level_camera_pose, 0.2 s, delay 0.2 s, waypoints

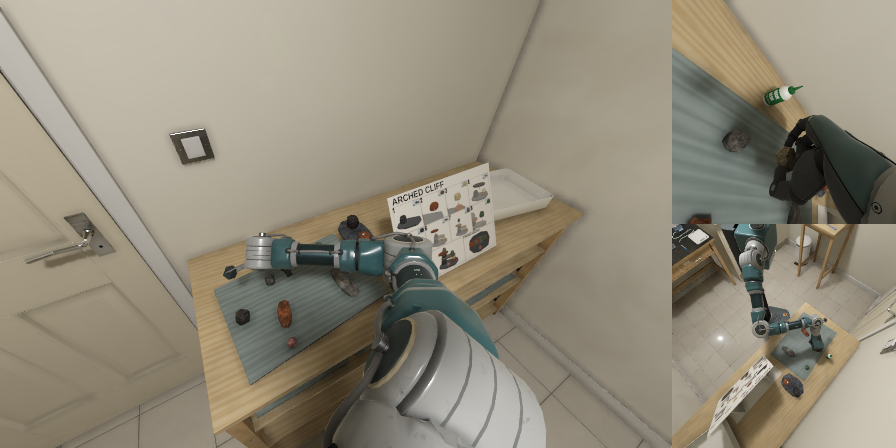R -145 618 506, 36 93 11, -30 0 95, 17, tips 17 24 107, 18 68 108, 6 44 64, -10 41 58, -22 40 52. Base. Head -57 41. Camera 671, 0 66 75, 100 0 0
R464654376536593511470500595017t500500500i500500500m500500500r500500500l500500500 B500500500 E500500

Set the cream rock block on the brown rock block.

R485650390538592499503500600003t500505498i501494498m500501499r500501499 E501500
